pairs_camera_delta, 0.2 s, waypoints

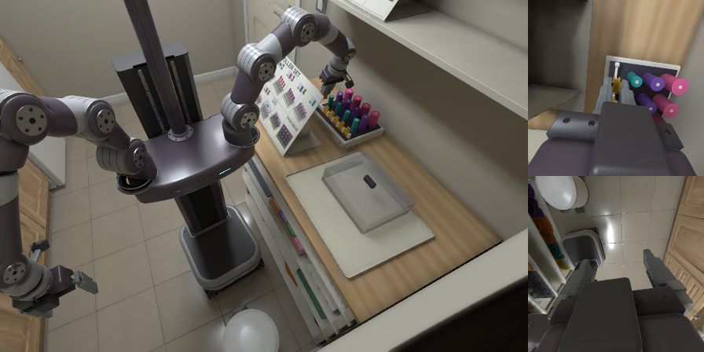R -478 305 649, 0 61 79, -86 41 -31, 94. L 274 -377 1167, -11 38 92, 92 -30 23, 16. Base. Camera 840, 0 -62 -79

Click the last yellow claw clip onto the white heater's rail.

R: position x=+0 y=+0 z=+0 rotation rx=+0.0 ry=-0.1 rz=+0.1 | L: position x=-4 y=+4 z=+27 rotation rx=+0.5 ry=-1.6 rz=-1.9 grip=-16
